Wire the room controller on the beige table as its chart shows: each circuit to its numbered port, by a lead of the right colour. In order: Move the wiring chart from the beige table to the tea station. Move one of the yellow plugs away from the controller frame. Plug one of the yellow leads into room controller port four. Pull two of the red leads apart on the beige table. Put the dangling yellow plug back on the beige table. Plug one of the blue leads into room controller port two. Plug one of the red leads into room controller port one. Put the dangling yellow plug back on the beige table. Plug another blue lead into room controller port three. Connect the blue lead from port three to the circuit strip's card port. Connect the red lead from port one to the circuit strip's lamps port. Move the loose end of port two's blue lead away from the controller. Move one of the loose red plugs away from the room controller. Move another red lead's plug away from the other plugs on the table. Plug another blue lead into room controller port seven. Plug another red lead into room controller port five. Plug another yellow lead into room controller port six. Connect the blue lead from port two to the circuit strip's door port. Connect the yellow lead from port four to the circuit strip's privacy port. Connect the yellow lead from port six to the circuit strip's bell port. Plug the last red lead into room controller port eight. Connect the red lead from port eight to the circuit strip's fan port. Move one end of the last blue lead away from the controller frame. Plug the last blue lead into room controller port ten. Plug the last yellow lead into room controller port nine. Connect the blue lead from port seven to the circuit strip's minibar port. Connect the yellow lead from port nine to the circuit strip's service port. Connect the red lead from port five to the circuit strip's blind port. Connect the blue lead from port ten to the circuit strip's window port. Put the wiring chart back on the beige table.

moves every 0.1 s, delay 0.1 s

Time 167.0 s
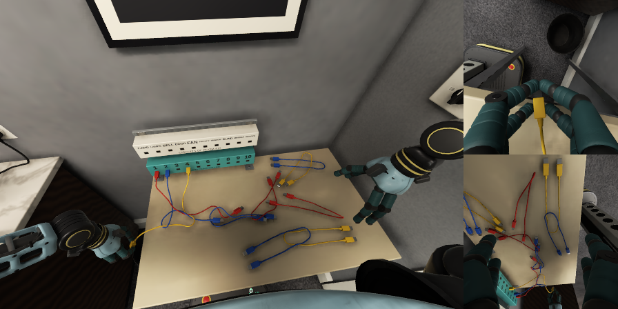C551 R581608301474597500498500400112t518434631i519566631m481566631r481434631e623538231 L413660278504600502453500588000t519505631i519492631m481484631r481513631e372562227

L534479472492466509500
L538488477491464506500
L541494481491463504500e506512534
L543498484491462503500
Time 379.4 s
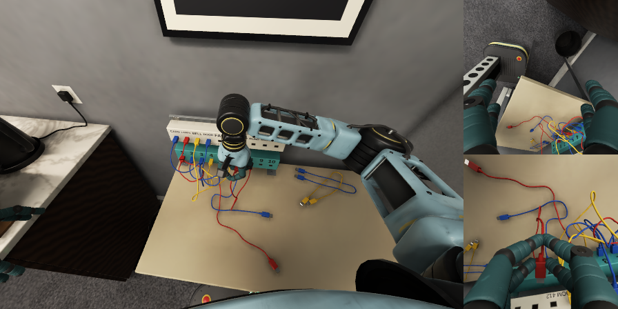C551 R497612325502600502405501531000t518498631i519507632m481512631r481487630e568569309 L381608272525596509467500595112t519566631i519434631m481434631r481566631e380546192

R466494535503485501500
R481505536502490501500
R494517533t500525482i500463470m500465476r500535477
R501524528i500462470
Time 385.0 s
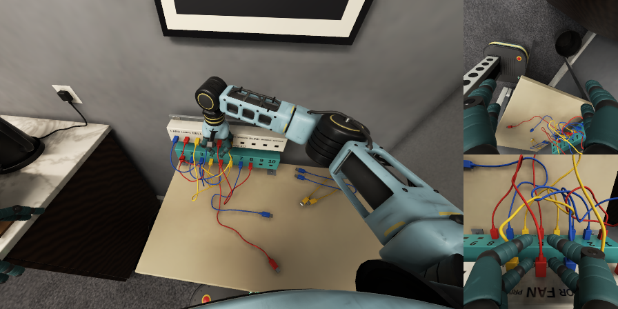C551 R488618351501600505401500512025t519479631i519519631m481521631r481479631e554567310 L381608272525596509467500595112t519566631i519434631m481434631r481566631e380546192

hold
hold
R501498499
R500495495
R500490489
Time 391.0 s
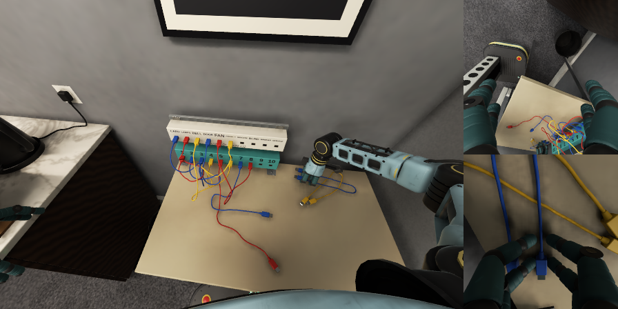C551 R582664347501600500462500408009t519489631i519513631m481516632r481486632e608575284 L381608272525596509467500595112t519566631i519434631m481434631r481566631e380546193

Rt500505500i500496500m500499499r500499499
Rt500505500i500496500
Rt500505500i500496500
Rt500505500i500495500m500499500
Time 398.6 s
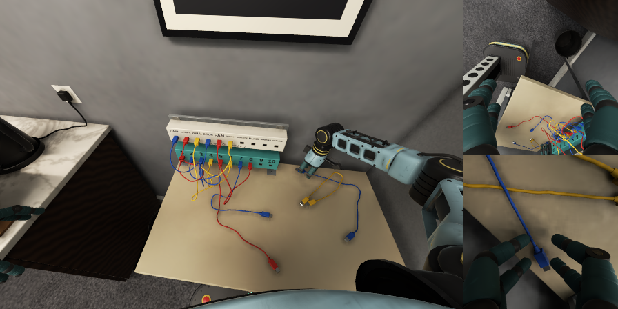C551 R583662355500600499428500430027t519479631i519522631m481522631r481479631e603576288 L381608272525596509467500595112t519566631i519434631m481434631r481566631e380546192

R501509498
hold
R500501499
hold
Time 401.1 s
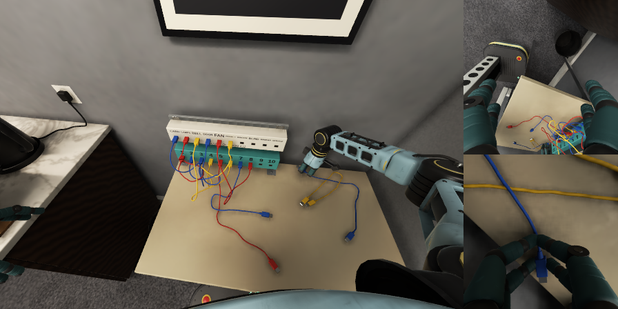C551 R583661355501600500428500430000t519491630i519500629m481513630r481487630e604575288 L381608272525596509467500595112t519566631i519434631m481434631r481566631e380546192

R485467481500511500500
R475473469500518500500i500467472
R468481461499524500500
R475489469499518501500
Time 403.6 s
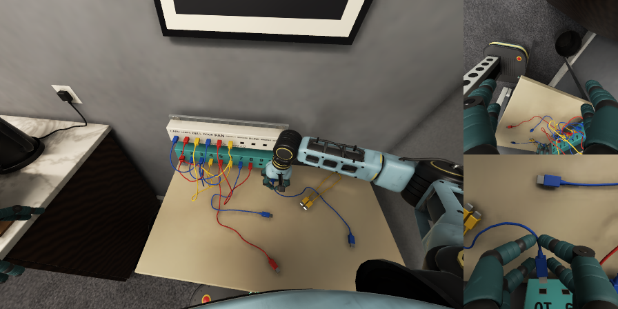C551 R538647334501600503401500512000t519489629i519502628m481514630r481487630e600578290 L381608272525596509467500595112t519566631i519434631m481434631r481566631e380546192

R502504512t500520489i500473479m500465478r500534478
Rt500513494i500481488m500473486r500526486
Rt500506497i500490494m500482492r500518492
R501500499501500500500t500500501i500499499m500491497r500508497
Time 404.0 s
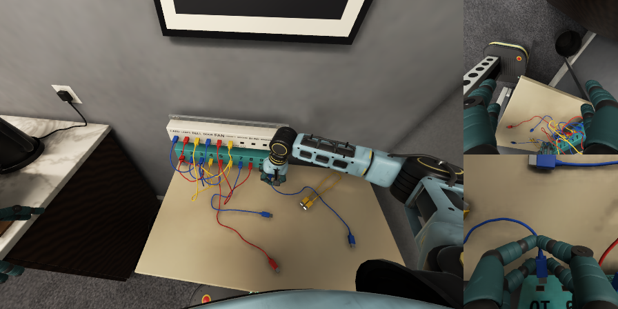C551 R538649338501600504401500513000t519490628i519500627m481514630r481488630e598579291 L381608272525596509467500595112t519566631i519434631m481434631r481566631e380546192

Rt500496502i500505502m500497499r500503499
Rr500503499
hold
Rt500506498i500491496m500486495r500514495
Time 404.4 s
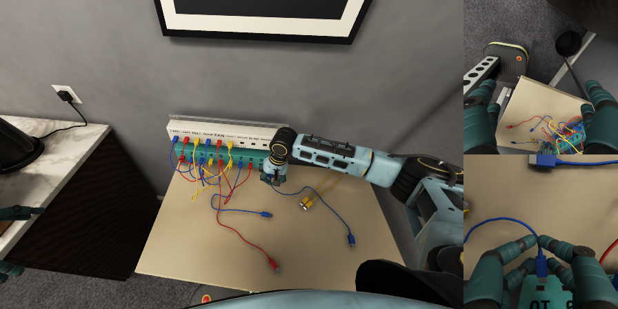C551 R538649338501600504401500513002t519487630i519504628m481515631r481486631e598579291 L381608272525596509467500595112t519566631i519434631m481434631r481566631e380546192

R501498503499503501500t500518491i500476485m500472485r500528485
R502497507497507501500t500524485i500468474m500462474r500538474
R502497509496507501500t500518490i500475482m500468480r500532480
R502499509t500511494i500484489m500476487r500524487
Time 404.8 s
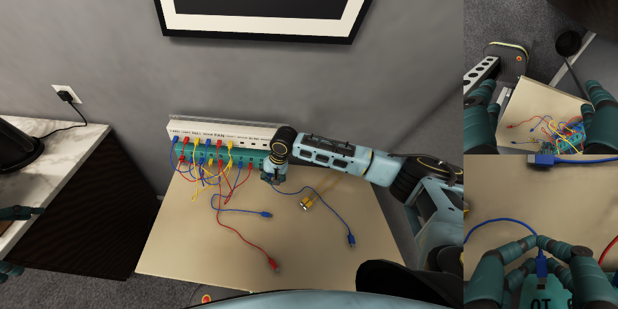C551 R538648340500600502402500518000t519491628i519500627m481514630r481488630e597579292 L381608272525596509467500595112t519566631i519434631m481434631r481566631e380546192

R502500507t500505498i500493495m500485493r500515493
R502499506t500498501i500502501m500494498r500505498
R502499505t500496502i500505502m500497499r500503499
R502499505r500503499
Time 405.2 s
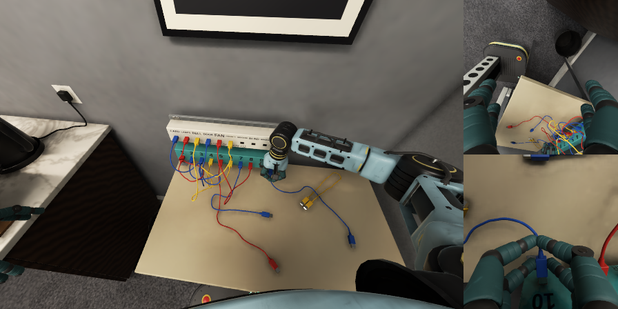C551 R539648342500600500402500520000t519488629i519502627m481515631r481487631e596579293 L381608272525596509467500595112t519566631i519434631m481434631r481566631e380546192

Rt500501500i500499500m500493498r500507498
Rt500513494i500483490m500477489r500522489
Rt500523487i500470478m500465478r500535478
Rt500521487i500472477m500464476r500536475
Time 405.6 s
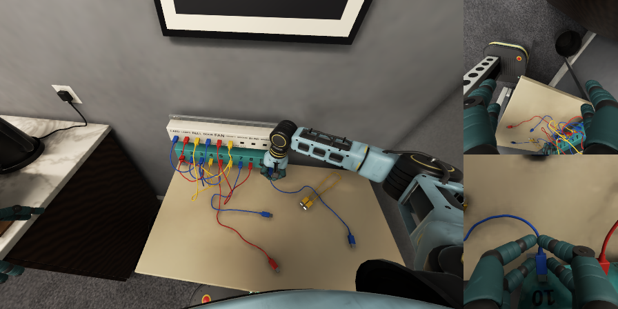C551 R539648343500600500402500520000t519490629i519501627m481514630r481487631e596579293 L381608272525596509467500595112t519566631i519434631m481434631r481566631e380546192

Rt500514492i500480486m500472484r500528483
Rt500507496i500489492m500480490r500520490
Rt500501500i500498499m500489496r500510496
Rt500496502i500506503m500497499r500503499
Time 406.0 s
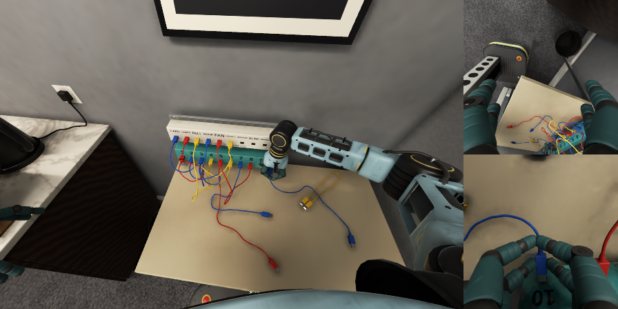C551 R539648343500600500402500520000t519489628i519500626m481514630r481487630e596579293 L381608272525596509467500595112t519566631i519434631m481434631r481566631e380546192

R501499501t500496502m500497499r500503499
R501499504t500498501i500503501m500495498r500505498
R501499508t500511495i500485491m500479490r500521490
R502500510t500522487i500471478m500466479r500534478
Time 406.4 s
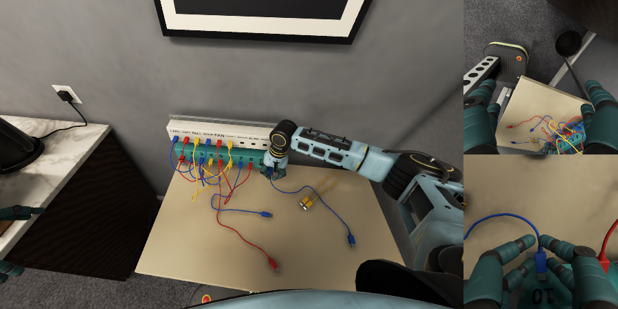C551 R539648344500600500402500520000t519488629i519502627m481514630r481487631e595579294 L381608272525596509467500595112t519566631i519434631m481434631r481566631e380546192

R502500510t500522486i500471476m500463475r500537474
R503500509t500514493i500480486m500471484r500529483
Rt500508497i500489493m500480490r500521490
R502501502t500501500i500498499m500489496r500512496
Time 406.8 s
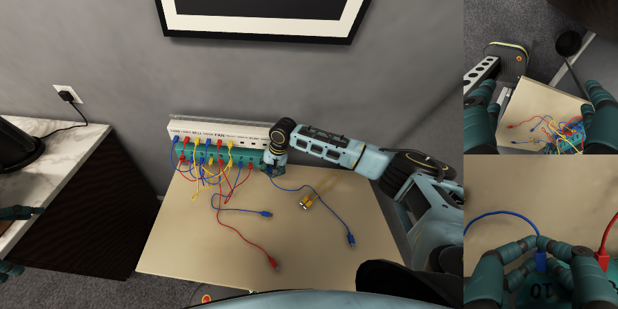C551 R539648347500600500402500519000t519490628i519500626m481513630r481487630e594579296 L381608273525596509467500595112t519566631i519434631m481434631r481566631e380546194

R501501499t500495502i500506503m500498499r500503499
R501501498
Rt500498501i500503501m500495498r500505498
Rt500512495i500485491m500479491r500521490
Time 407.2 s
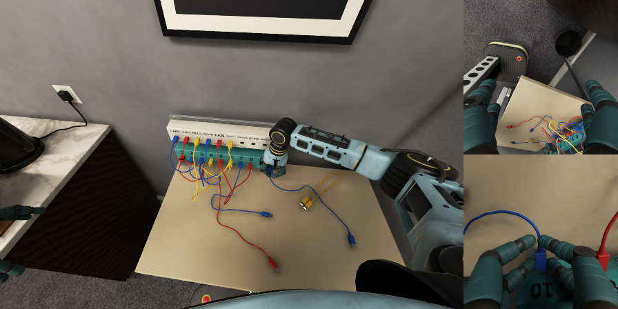C551 R539648346500600501402500520003t519486630i519505628m481515630r481486631e594579294 L381608272525596509467500595112t519566631i519434631m481434631r481566631e380546192

Rt500522488i500471479m500466480r500534479
Rt500522487i500471477m500463476r500537475
Rt500514492i500480486m500471484r500529483
Rt500508496i500489493m500480490r500521490
R502501498t500501500i500498499m500489496r500512495
Rt500496502i500507503m500498499r500503499
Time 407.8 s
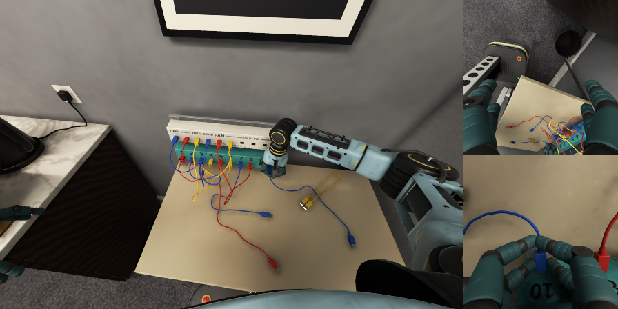C551 R539648346500600501402500520000t519489628i519500626m481514630r481487630e595579294 L381608272525596509467500595112t519566631i519434631m481434631r481566631e380546192

Rt500496502m500497499
Rt500498500i500503501m500495498r500505498
Rt500511494i500485491m500478490r500520490
Rt500522488i500471479m500466479r500533479
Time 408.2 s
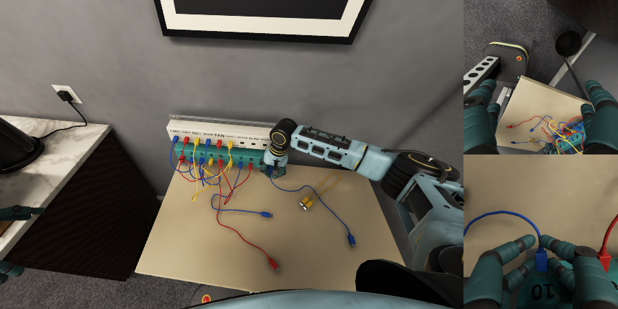C551 R540648346500600501402500520000t519489628i519502626m481515630r481488630e595579294 L381608272525596509467500595112t519566631i519434631m481434631r481566631e380546192

Rt500522487i500471476m500462475r500536475
Rt500516491i500478483m500467480r500531480
Rt500510496i500486491m500475488r500523488
Rt500504499i500495497m500484494r500514494
Rt500497502i500504502m500494498r500505498
Rt500495502i500507503m500497499r500502499
Rm500496499
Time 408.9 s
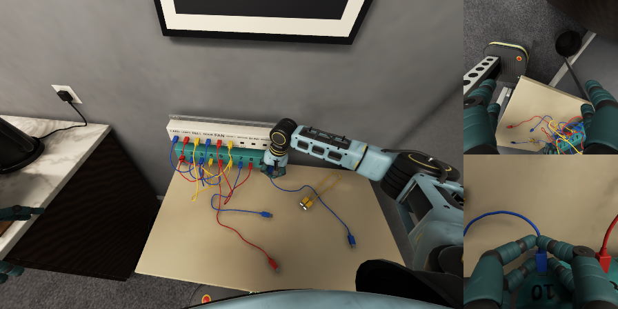C551 R540648345500600501402500520000t519487629i519503627m481515631r481487630e595579294 L381608272525596509467500595112t519566631i519434631m481434631r481566631e380546192

Rt500503499i500496499m500489497r500510497
Rt500516492i500479487m500474487r500525487
Rt500525486i500468476m500462476r500536476
Rt500519489i500474480m500465477r500534478
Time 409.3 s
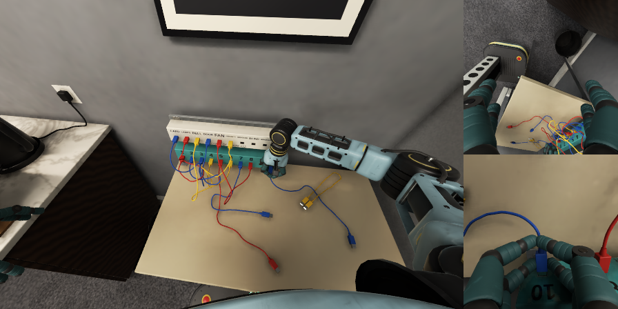C551 R540648345500600501402500520000t519489629i519500626m481514631r481488630e595579294 L381608272525596509467500595112t519566631i519434631m481434631r481566631e380546192

Rt500513494i500483488m500473485r500526485
Rt500506498i500491495m500481492r500517492
Rt500500501i500500501m500491497r500508497
Rt500496502i500506503m500497499r500502499
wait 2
Rt500510496i500488493m500481492r500517492
Rt500521489i500473481m500467481r500531482
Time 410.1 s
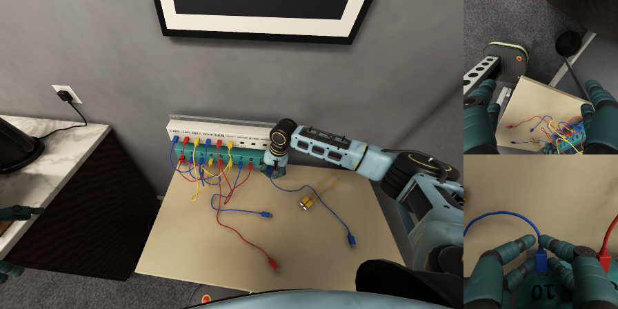C551 R540648345500600501402500520003t519486630i519505628m481515631r481487630e595579294 L381608272525596509467500595112t519566631i519434631m481434631r481566631e380546192

Rt500523486i500469475m500462474r500537475
Ri500471477r500536475
Rt500522487
Ri500471477
Rt500523487
Ri500470477
Rm500463475
Ri500470477
Rt500524487
Ri500470476
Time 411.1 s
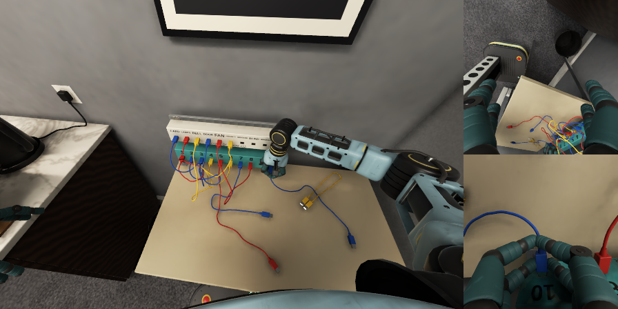C551 R540648345500600500402500520000t519490629i519499628m481514630r481488630e595579294 L381608272525596509467500595112t519566631i519434631m481434631r481566631e380546192

Rt500525486i500469476
hold
hold
Ri500469475
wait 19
R501500501
R502500503
R502500505
R502499507
hold
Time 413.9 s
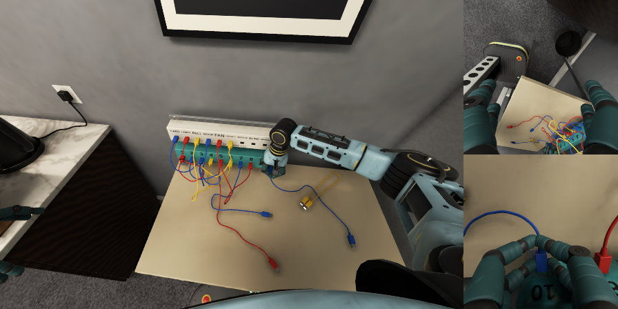C551 R540649346500600500402500519000t519490629i519499628m481514630r481488630e594579295 L381608272525596509467500595112t519566631i519434631m481434631r481566631e380546193

hold
R502500506
hold
hold
hold
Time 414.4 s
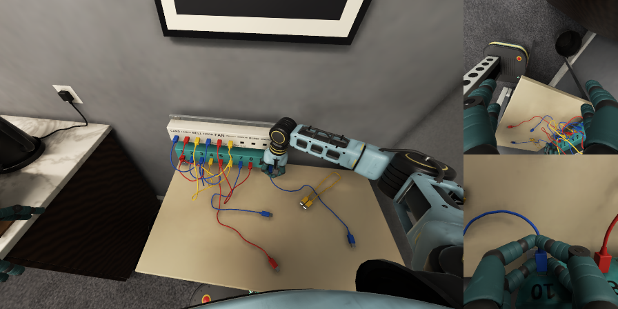C551 R540649347500600500402500519000t519490629i519499628m481514630r481488630e594579296 L381608273525596509467500595112t519566631i519434631m481434631r481566631e380546194

hold
hold
hold
hold
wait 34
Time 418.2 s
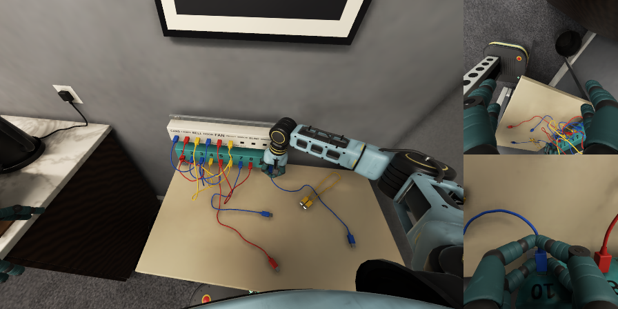C551 R540648347500600500402500519000t519490629i519499628m481514630r481488630e594579296 L381608273525596509467500595112t519566631i519434631m481434631r481566631e380546194

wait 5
R501500500
R501500495
R500500489
R499500484
R499500484
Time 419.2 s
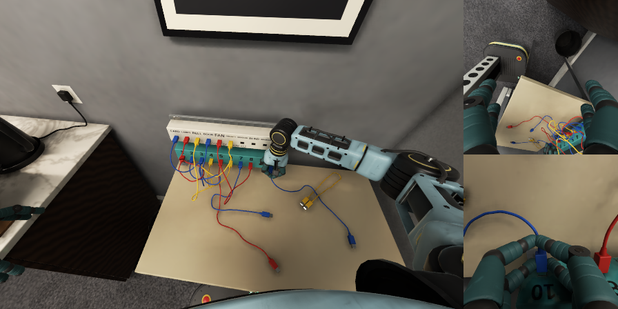C551 R539649344500600500402500520000t519490629i519499628m481514630r481488630e596579293 L381608272525596508467500595112t519566631i519434631m481434631r481566631e380546192

hold
R500499496
hold
hold
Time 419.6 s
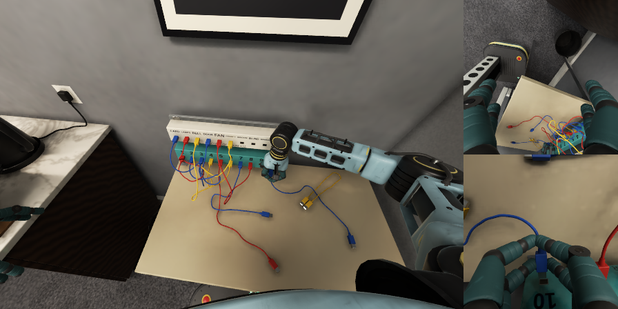C551 R539648342500600501402500520000t519490629i519499628m481514630r481488630e597579293 L381607272525596509467500595112t519566631i519434631m481434631r481566631e380546193

hold
hold
hold
R501499499
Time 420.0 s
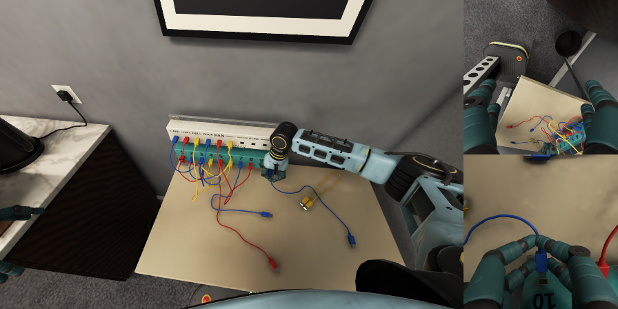C551 R539648341500600500402500520000t519490629i519499628m481514630r481488630e597579293 L381608272525596509467500595112t519566631i519434631m481434631r481566631e380546192

hold
hold
hold
hold
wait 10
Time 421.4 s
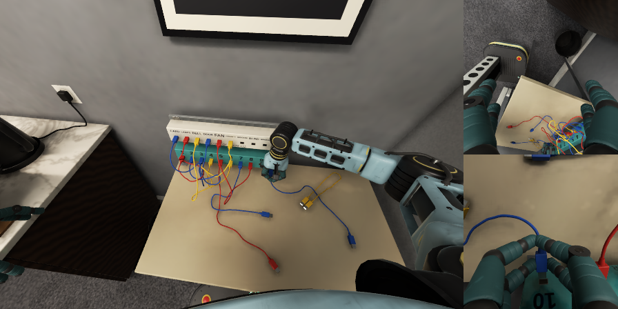C551 R539648341500600500402500520000t519490629i519499628m481514630r481488630e597579293 L381608272525596509467500595112t519566631i519434631m481434631r481566631e380546192

hold
hold
hold
hold
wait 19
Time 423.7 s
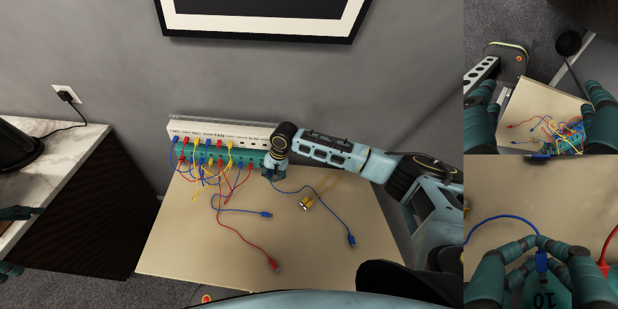C551 R539648341500600500402500520000t519490629i519499628m481514630r481488630e597579293 L381608272525596509467500595112t519566631i519434631m481434631r481566631e380546192

hold
hold
hold
hold
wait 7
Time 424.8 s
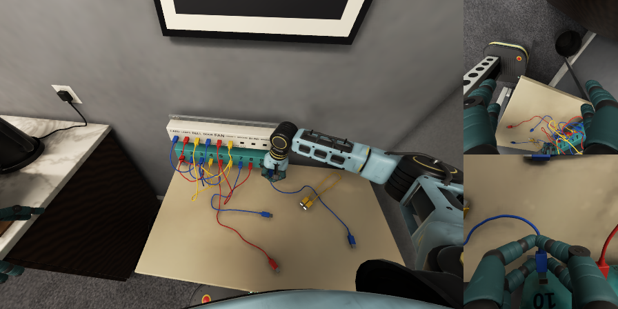C551 R539648341500600500402500520000t519490629i519499628m481514630r481488630e597579293 L381608272525596509467500595112t519566631i519434631m481434631r481566631e380546192

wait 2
R500499498500499500500
R501500493500494500500
R502502486500488500500
R504507481499479500500
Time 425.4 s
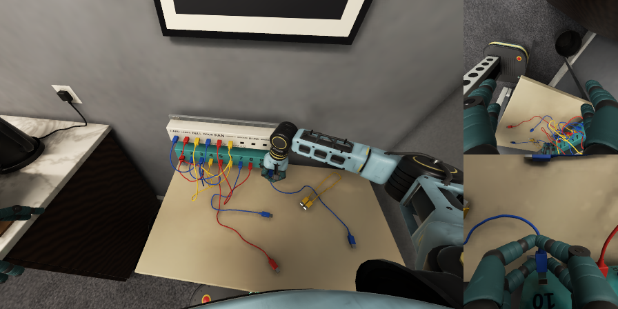C551 R539648340500600500401500516000t519490629i519499628m481514630r481488630e598579292 L381608272525596509467500595112t519566631i519434631m481434631r481566631e380546192

R505511479499471500500
R506516480499466500500
R506518484500465500500
R506520487500466500500e504499497
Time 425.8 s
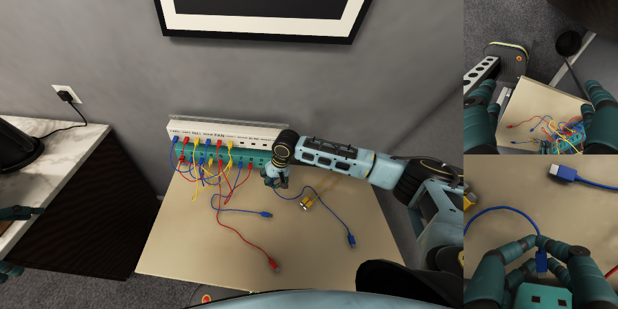C551 R540652334500600500402500482000t519490629i519499628m481514630r481488630e600579289 L381608272525596509467500595112t519566631i519434631m481434631r481566631e380546192

R506521490500468500500
R506520493500472500500
R504519496499477500500
R503515498500485500500
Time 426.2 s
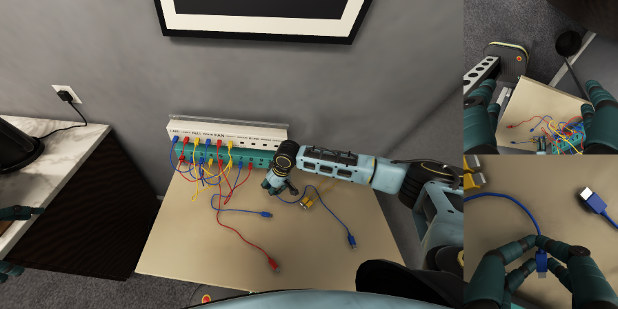C551 R542660331500600500415500447000t519490629i519499628m481514630r481488630e601579289 L381607272525596509467500595112t519566631i519434631m481434631r481566631e380546192

R502510499
R501505499
R501502499500499500500
hold
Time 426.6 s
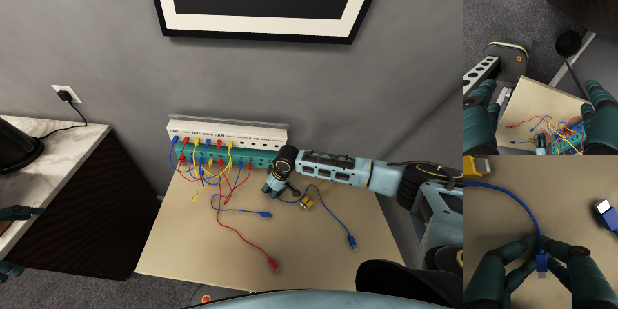C551 R543663331500600500420500439000t519490629i519499628m481514630r481488630e600580289 L381607272525596509467500595112t519566631i519434631m481434631r481566631e380546192

hold
hold
hold
Rt500524486i500470476m500464476r500534476
Rt500515493i500484488m500475486r500523487
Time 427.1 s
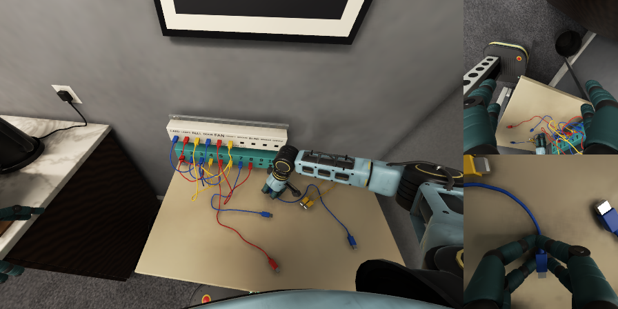C551 R543663331500600499421500439000t519490629i519499628m481514630r481488630e600580289 L381607272525596509467500595112t519566631i519434631m481434631r481566631e380546192

Rt500499499i500507500m500495497r500503498
R500499499t500489501i500522503m500507500r500491501
Ri500524504m500508501r500490501
Ri500518503m500508501r500490501
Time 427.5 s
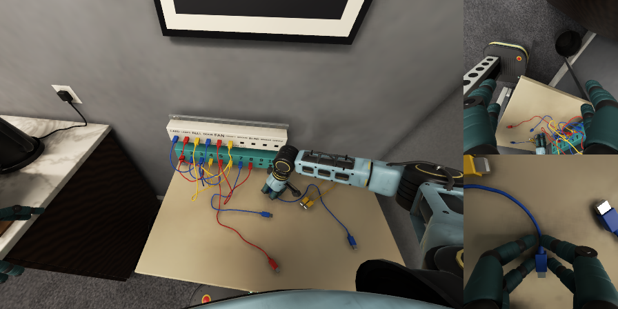C551 R543663330500600499421500439017t519482630i519515630m481518630r481482631e600580289 L381607272525596509467500595112t519566631i519434631m481434631r481566631e380546192

Rt500497501i500507501m500504501r500495501
Rm500501500r500499500
hold
hold
R501499500
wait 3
R502500497500498500500
R503501494500496500500
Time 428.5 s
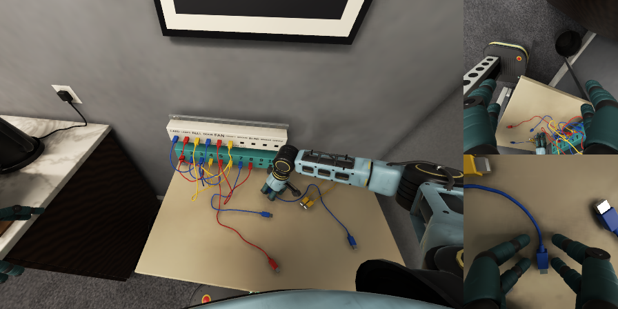C551 R543663331500600499421500439027t519479631i519522631m481522631r481478631e600580289 L381607272525596509467500595112t519566631i519434631m481434631r481566631e380546192

R504502493500495500500
R505502493500495500500
hold
hold
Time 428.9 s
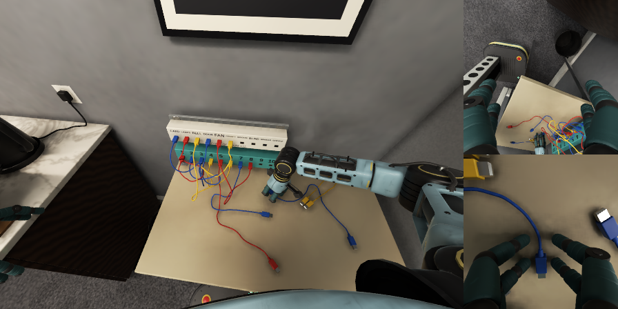C551 R544664329501600499424500435027t519479631i519522631m481522631r481478631e601580288 L381607272525596509467500595112t519566631i519434631m481434631r481566631e380546192

hold
hold
R500500499t500505500i500495500m500495500r500505500
R500501499
Rt500505500i500495500
